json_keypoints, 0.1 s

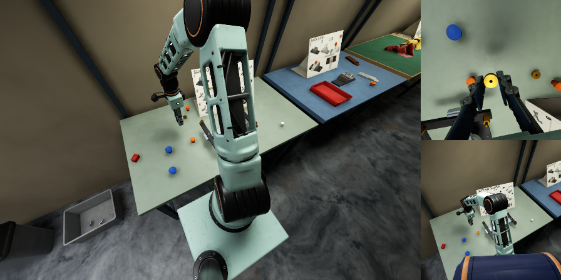R 537 11 149, 1 0 -100, 100 5 1, 27. Base. Head -27 55. Camera -15 102 719, 51 -26 -82, -46 -89 0
{"arm": {"points": [535.5, 11.4, 269.3, 513.5, 9.8, 149.0, 560.0, 12.1, 149.5]}, "base": [0.0, 0.0, 0.000], "head": [-0.474, 0.960]}

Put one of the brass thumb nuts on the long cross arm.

{"arm": {"points": [499.2, -24.2, 270.3, 489.6, -28.7, 150.3, 508.9, -21.0, 150.2]}, "head": [-0.473, 0.960]}
